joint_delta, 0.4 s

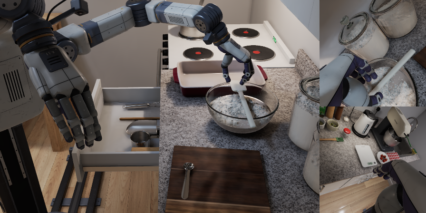R joints 122 12 -87 66 -95 90 -126, 625 -11 550, 0 0 -100, 100 0 0, 96, tips 15 -12 123, 21 106 124, 4 106 125, -13 107 122, -28 104 102. L joints -2 99 10 89 77 -68 37, 503 620 349, 0 0 -100, -83 -55 1, 30, tips 16 -26 123, 21 -69 125, 4 -72 125, -12 -74 122, -27 -75 109. Torso joints 711. Base. Camera 1110 -230 908, -64 55 -54, 66 75 -2

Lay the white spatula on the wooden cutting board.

R500501500501500500500500 L309560525399524628579507t499505501i500497500m500500500r500499500l500500500 B500500500
